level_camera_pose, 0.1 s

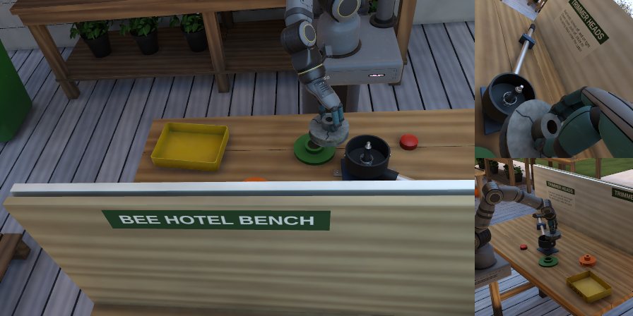R 128 741 760, 0 100 -1, 48 -1 -88, 29, tips 13 18 104, 19 59 105, 3 58 105. Base. Camera 918, -10 74 67, 99 13 0
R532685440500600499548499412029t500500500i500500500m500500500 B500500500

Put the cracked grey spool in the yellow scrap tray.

R513687446500600500538500408014t502516496i499487497m500496499
